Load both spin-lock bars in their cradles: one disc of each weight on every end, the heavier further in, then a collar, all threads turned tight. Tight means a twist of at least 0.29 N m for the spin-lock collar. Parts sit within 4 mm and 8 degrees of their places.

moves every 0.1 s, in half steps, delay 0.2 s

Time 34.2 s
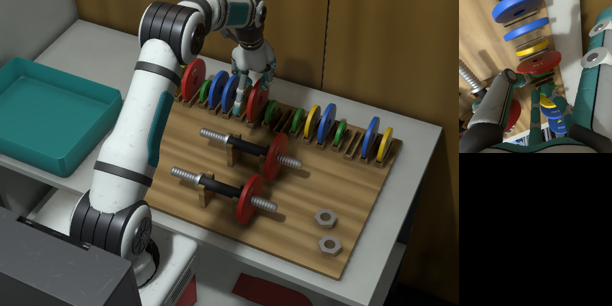C547 R507795593508598517597496475023t500481647i613464629m511515646r489516647l392465633e468686498

R502512507
R502508501
R500504497501500498500
R500502497
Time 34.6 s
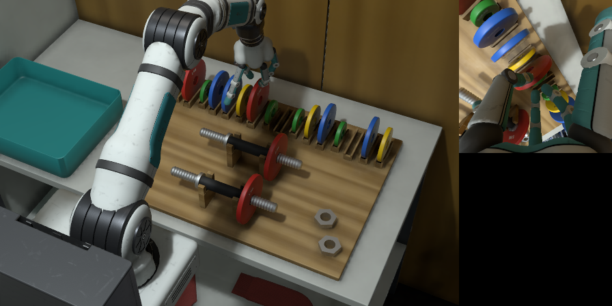C547 R508798599509598518589500455023t500481647i613464629m511515646r489516647l392465633e468691502

hold
hold
hold
hold
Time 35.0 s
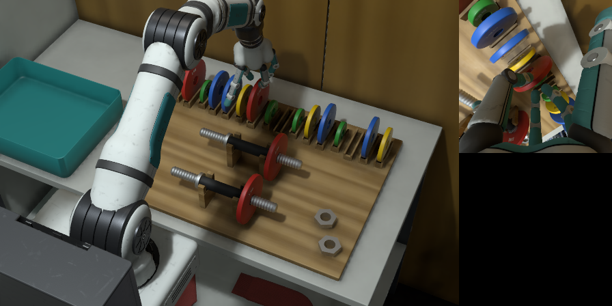C547 R508798599510598518589500455023t500481647i613464629m511515646r489516647l392465633e468692502

hold
hold
R501496496
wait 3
R503510497
R503522497t500502500m500499500r501499500l495498496
R503528497500500503500t500505500m498497500r503496500
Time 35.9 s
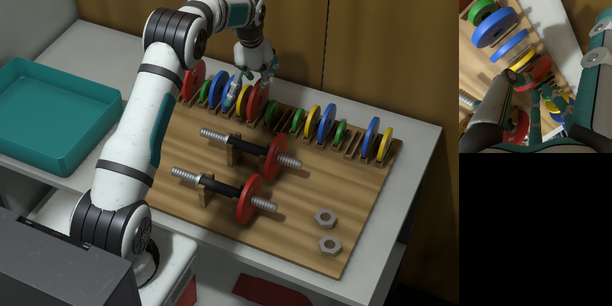C547 R508798599510598518589500455023t500481647i613464629m511515646r489516647l392465633e468691502

R503524497t500505500
R503514497t500505500m497497500r503496500
Rt500505500m497496500r503496500
Rt500502500r502497500
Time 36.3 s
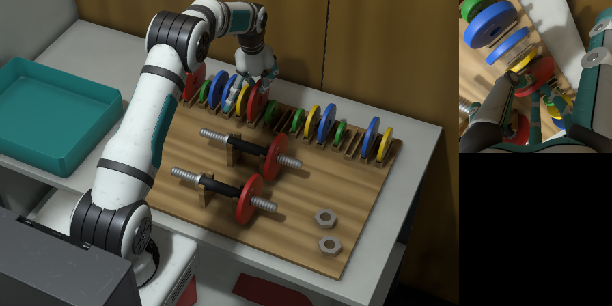C547 R508803599509598518589501455018t500484647i613464629m510514646r490514647l388464630e469694503

Rt500502499m500499500r501498499
Rt500513492i499500501m494492494r507490493l503501503
Rt500523484i496501504m489484487r512483486l506502505
R500496497t500529478i493502506m485479482r515478481l506502505
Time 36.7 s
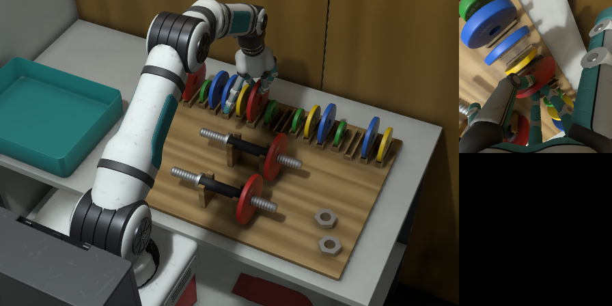C547 R508805599509598518589501455012t500487647i613464629m508512647r492511647l387464629e469695503

R501484496i493502506m487480483l506502505
R501468496t500527480i494502505m487480484r513479483l506502505
R501442498i494502505l506502505
R497422495i495502504l506502504
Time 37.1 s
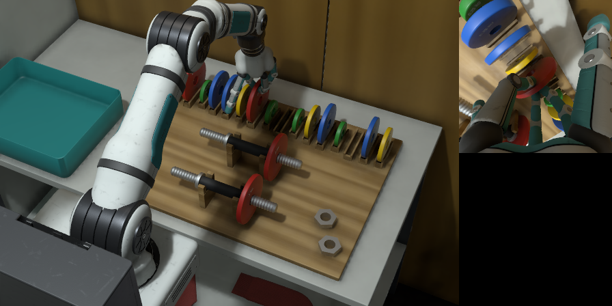C547 R508805598508598518589501455008t500489646i607465635m506511645r494511646l393466634e469694503

R483404486m488480484l506502504
R465404474l506502503
R442420463r513478483l506502503
R427446453l505502503
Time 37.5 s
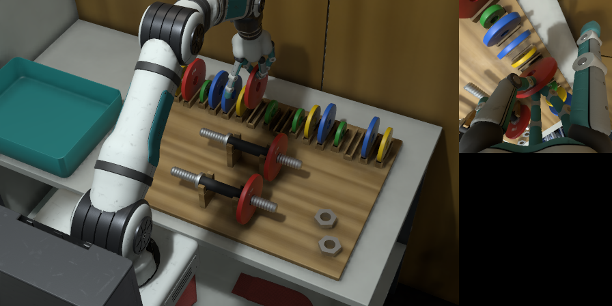C547 R506791597509598518589501455008t500489646i601467639m506511645r494511646l401468640e467686499

R419466447i499500500l506502503
R416480445500502500500
R416496442
R419508442i496501502m489480484
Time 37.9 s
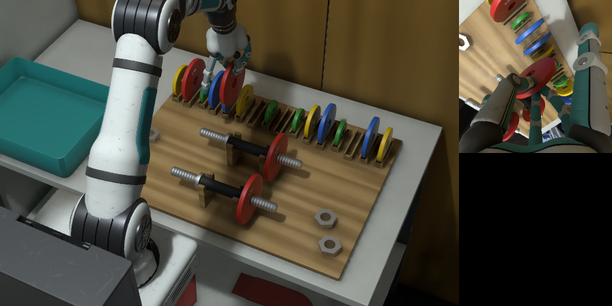C547 R491779589509598519589500455008t500489646i600468640m506511645r494510646l408470644e458672489

R426528445497500500500i494502503
R437546451
R455564461i495502503m489479484
R473572470i495502502
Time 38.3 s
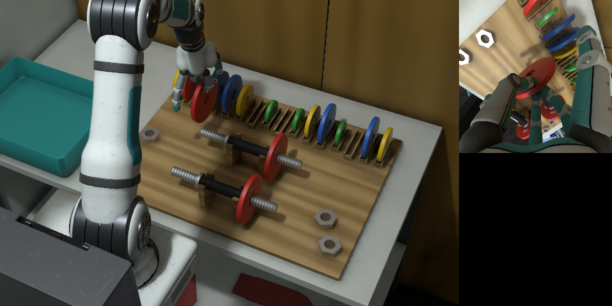C547 R473783577510598518589500454008t500489646i596469642m506511645r494510646l411471645e451665482

R491564480
R499544489
R501520493
R501506493r512478482
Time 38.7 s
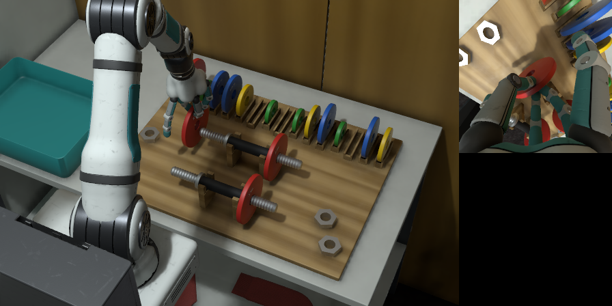C547 R467800571509598518589500454008t500489646i589471645m507510645r494510646l411471645e449668486

R501498496
hold
R501494498
hold
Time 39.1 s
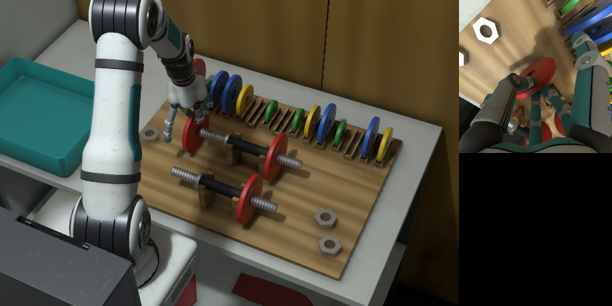C547 R467803570509598518589500454008t500489646i589471645m507510645r494510646l411471645e449669488

R501492496
hold
hold
hold
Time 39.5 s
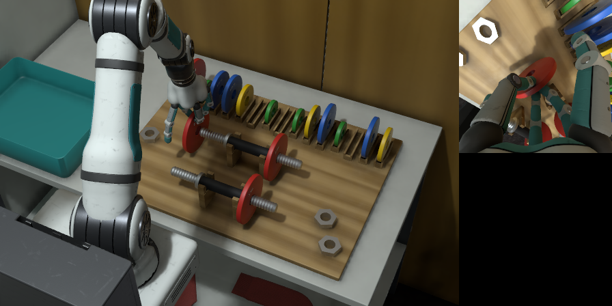C547 R467804570509598518589500454008t500489646i589471645m507510645r494510646l411471645e449669488

R507492495
R515490491m490479484r511477482
R519490490
R519492490
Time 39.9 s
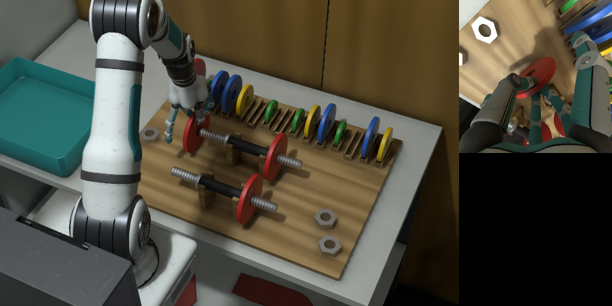C547 R467804570509598518589500454008t500489646i589471645m507510645r494510646l411471645e450669488

R520492488
R525492485
R535490479
R543492476
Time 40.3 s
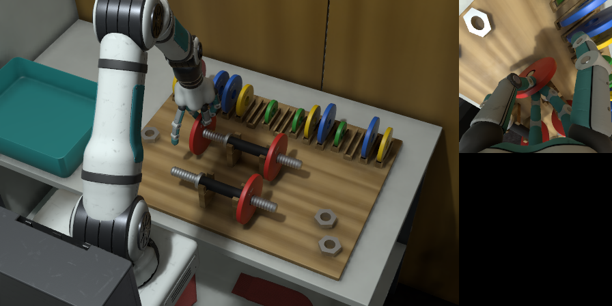C547 R472803568509598518589500455008t500489646i589471645m507510645r493510646l411471645e451669487

R547492474
R544492474
R535492479
R525492485
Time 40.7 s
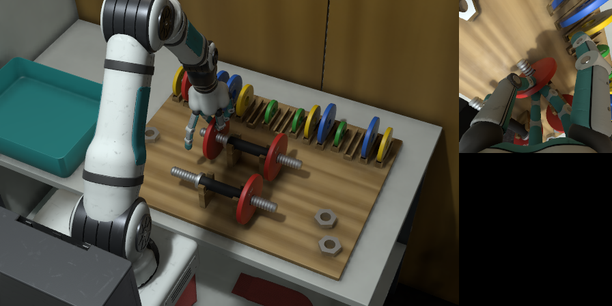C547 R481803563509598518589500454008t500489646i589471645m507510645r493510646l411471645e455668485

R515492491
R505492494
hold
hold
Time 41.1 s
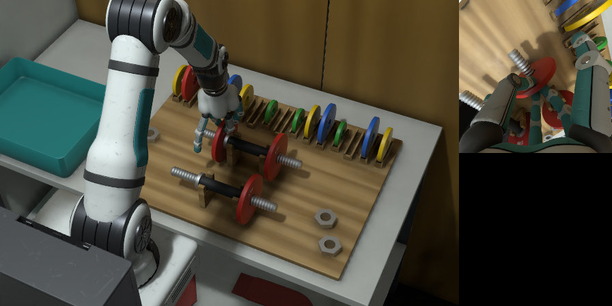C547 R486803561509598518589500455008t500489646i589471645m507510645r493510646l411471645e458667483

Rm491478484r510477482
R501498498t500521486m492484489r509483488
Rt500508496m497494497r503494497
R500498497t500499500m500501500r500501500
R501498496
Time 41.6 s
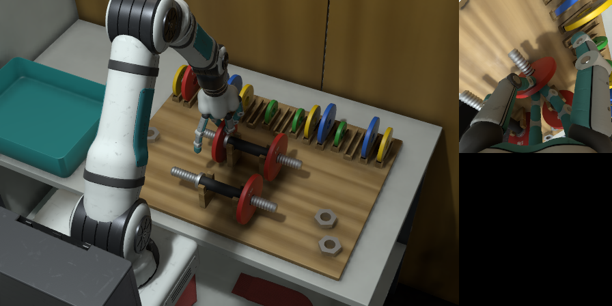C547 R486804561509598518589500455008t500488646i589471645m507510645r493510646l411471645e458668484

R501498496t500500499m500500499r499500499
R500492497t500500499m501500499r499500499
R500484497t500497499i503499499m502502499r498502499l497499499
R501470496t500495499i510497495m504504500r496504500l490497495
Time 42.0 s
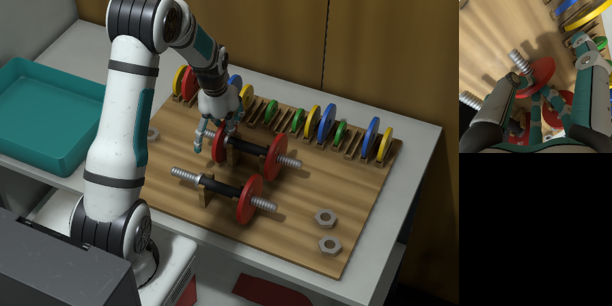C547 R486804561509598518589500454013t500486647i589471645m507512646r492512646l411471645e458668484

R500460500t500495500i513496492m504504501l487496492
R493458515i513496492l485495489
R487460536i511496492m501500501l488496491
R476470561i508497494l491497493
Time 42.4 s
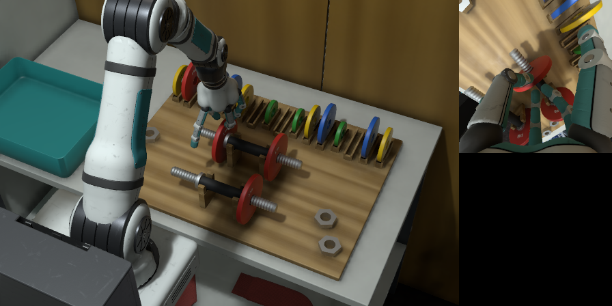C547 R486798561509598518589500454021t500481646i597469641m511515646r489515646l402469641e457665481

R470480581i507497495l494498496
R466488589i505498496l496499497
R465492590i504499497l498499498
R465494590
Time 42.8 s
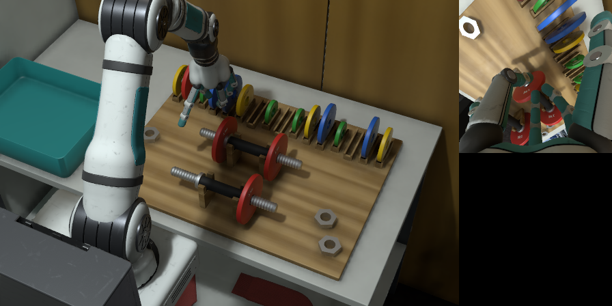C547 R480791577509598517589500454024t500480646i610464631m512516647r488516646l388464630e454668485

R467498592503500500500
R467500592
R464502592
R466506589
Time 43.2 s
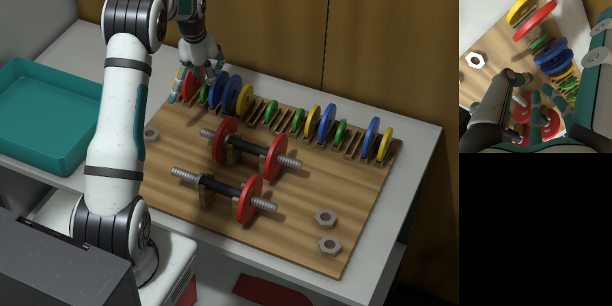C547 R473791595510598517589499454024t500480646i613463629m512515647r488516646l389464631e452678497

R469514583503498503500
R475520562
R482522542503500500500
R492516522
